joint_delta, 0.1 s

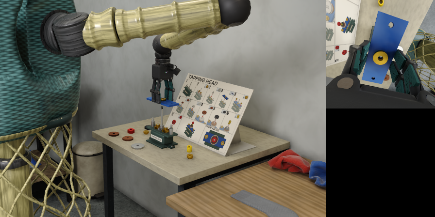R joints 108 51 58 132 -93 -69 -3, 533 -175 214, 0 0 -100, -99 15 0, 56. Torso joints 829. Base. Camera -810 -1478 708, 69 67 -28, 70 -72 1

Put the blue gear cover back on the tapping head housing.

R492484504488498508506490 B500500500
